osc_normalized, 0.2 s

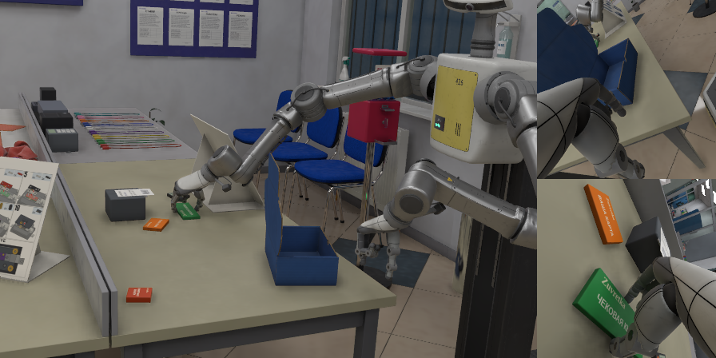R 817 -425 14, 6 -47 -88, 100 6 4, 39, tips 12 8 134, 16 80 136, 7 47 80, -11 44 71. L 465 341 103, 0 0 -100, -34 94 0, 51, tips 11 -5 134, 16 -97 135, 7 -47 80, -11 -44 71. Base. Camera 1084 1668 667, -25 -94 -25, -97 24 5

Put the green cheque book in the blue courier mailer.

[0.002, -0.003, 0.013, 0.000, 0.000, 0.000, 0.53, -0.005, 0.012, 0.000, 0.000, -0.014, -0.004, 0.000, 0.001, -0.007, 0.000, 0.000, -0.007, 0.000, 0.000, 0.000, 0.000, 0.000, 0.000, 0.01, 0.000, 0.000, 0.000, 0.000, 0.000, 0.000, 0.000, 0.000, 0.000, 0.000, 0.000, 0.000, 0.000, 0.000, 0.000]
